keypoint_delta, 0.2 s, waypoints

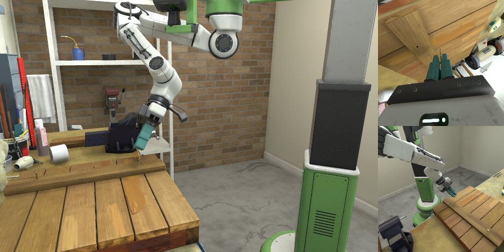R -144 247 727, -35 77 -53, 36 -41 -84, 9. Camera 1298, 0 25 97, 100 0 0

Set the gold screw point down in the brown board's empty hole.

R493504521508493484514506503
